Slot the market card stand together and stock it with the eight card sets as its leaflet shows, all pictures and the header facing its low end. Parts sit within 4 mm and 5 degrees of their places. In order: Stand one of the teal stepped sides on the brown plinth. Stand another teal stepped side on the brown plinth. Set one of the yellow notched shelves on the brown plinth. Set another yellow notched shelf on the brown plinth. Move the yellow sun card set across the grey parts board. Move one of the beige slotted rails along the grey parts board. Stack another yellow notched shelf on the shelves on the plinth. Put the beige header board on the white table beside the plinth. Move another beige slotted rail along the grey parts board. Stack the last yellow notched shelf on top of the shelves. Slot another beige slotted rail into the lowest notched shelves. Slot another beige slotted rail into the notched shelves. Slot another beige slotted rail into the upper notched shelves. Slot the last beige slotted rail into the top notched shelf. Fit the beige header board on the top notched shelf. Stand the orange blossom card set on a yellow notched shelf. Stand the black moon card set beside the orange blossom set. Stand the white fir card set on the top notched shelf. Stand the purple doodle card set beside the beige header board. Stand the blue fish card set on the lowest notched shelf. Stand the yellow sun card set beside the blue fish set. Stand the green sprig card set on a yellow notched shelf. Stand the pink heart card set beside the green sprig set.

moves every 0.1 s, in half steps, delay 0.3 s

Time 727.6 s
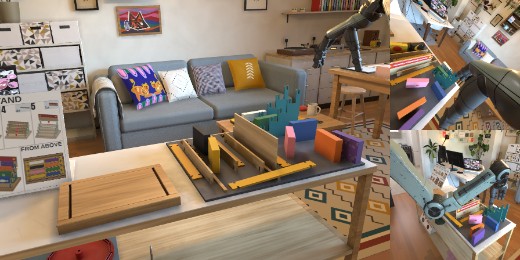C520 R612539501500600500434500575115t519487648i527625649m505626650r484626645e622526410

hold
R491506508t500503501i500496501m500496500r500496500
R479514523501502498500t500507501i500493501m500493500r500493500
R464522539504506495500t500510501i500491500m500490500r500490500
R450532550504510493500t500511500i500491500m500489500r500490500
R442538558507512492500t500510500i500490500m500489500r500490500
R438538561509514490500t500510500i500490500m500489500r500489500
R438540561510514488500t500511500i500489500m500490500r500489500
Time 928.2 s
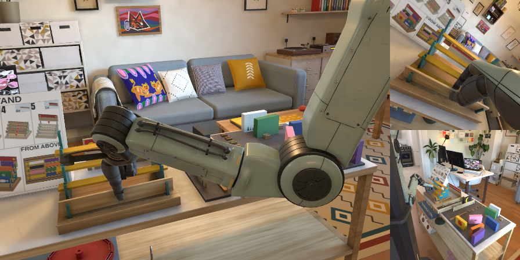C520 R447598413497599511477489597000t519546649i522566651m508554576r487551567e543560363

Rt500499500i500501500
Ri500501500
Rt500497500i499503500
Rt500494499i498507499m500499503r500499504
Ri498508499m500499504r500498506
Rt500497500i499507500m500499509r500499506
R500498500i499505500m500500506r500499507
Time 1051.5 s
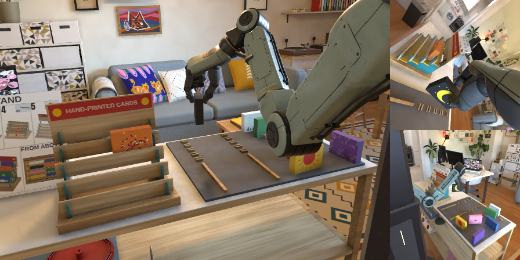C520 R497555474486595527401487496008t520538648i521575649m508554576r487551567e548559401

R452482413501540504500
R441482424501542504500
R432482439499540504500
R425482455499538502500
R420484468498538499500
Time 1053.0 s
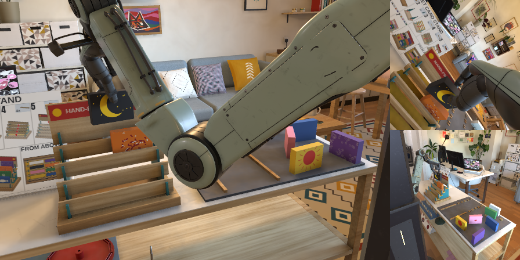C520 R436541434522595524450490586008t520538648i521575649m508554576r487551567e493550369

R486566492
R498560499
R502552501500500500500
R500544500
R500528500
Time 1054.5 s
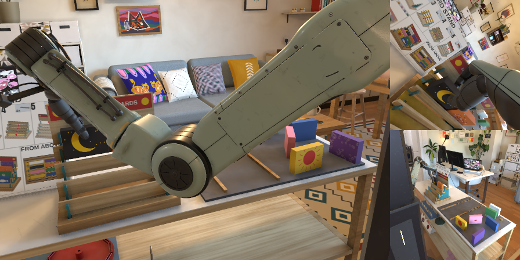C520 R424563429527593523462489592008t520538648i521575649m508554576r487551567e494553362

R501514498
R501508498
R500502500
R500500500
hold
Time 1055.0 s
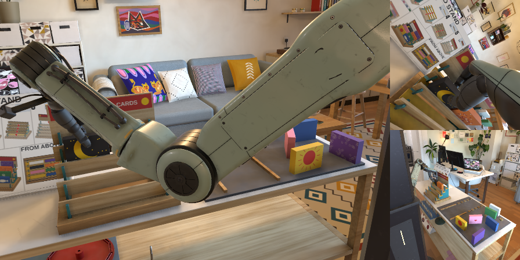C520 R424568429528593523462489592008t520538648i521575649m508554576r487551567e495555361

hold
Rt501509498i501492498
Rt501500500i500499500
R500502500498500499500t500499500i500501500
hold
Rt500499500i500501500
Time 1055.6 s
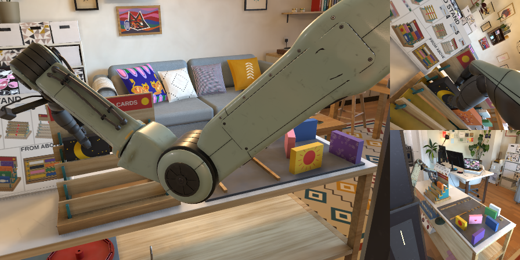C520 R424568429527593523462489592009t520537648i521576650m508554576r487551567e495555361

Ri500501500
Rt500496500i499504500
Ri499504500
Rt500498500i499504500
Rt500498500i500501500m500499505r500498505
R500488500m500498509r500497507
R500470500i500500501m500498509r500497508
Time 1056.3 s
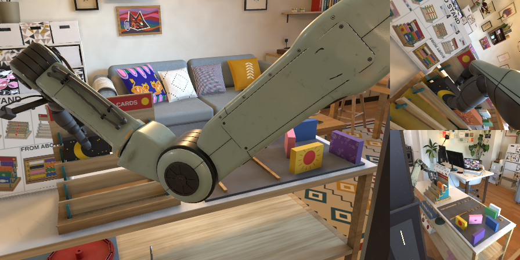C520 R424569429528593522462489592016t519532648i520581650m508554576r487551567e495555361

R500458500t500499500i500501500m500500506r500500507
R500454500m500500503
R500464500m500500503r500501503
R501484498m499500503
hold
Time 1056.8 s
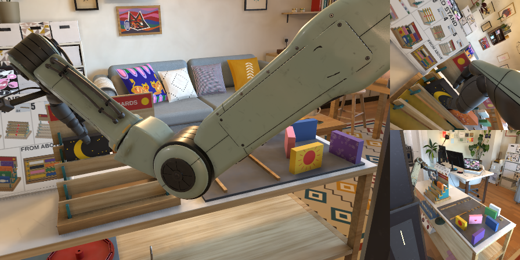C520 R424562429528593522461489592017t519531648i520582650m508552586r487548577e492552362

R500500500
hold
R500490500
R500472500
R500450500
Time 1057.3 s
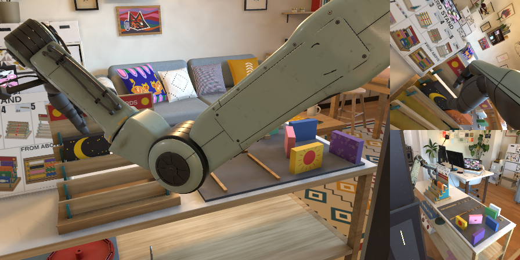C520 R424559429528593522462489592017t519531648i520583650m508552589r487549579e492551363

R500434500
R500426500
R500426500
R500438500
R500454500
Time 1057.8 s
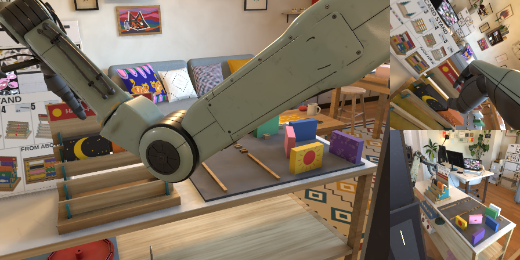C520 R424544429527593523461489592017t519531648i520583650m508552589r487549579e487545365

R500472500
hold
hold
hold
hold
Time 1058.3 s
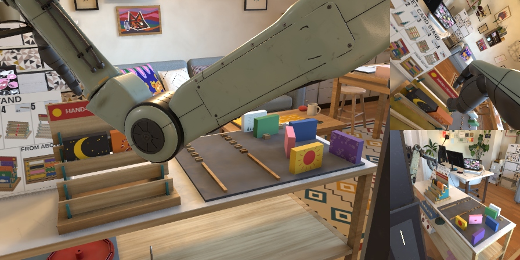C520 R424533429527594522461489592017t519531648i520583650m508552589r487549579e483539366

B495500499
B484500497
B471500494
B462500492
B460500491
B464500491
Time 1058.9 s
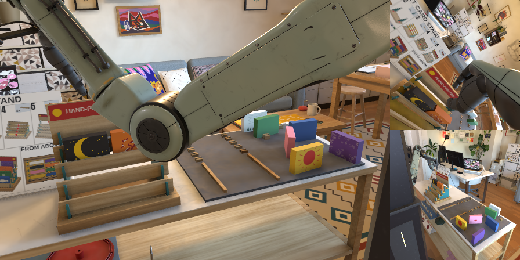C520 R430534433528593522462489592017t519531648i520583650m508552589r487549579e489539370

B476500493
R495502496 B490500496
B497500494
B495500484
B491500472
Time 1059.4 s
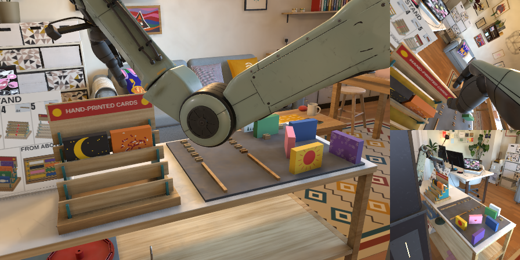C520 R448533445528594521465489593017t519531648i520583650m508552589r487549579e504539379

R508496507 B488501462
R507498506 B486501453
B483501447
B482501444
R502498501 B481501441
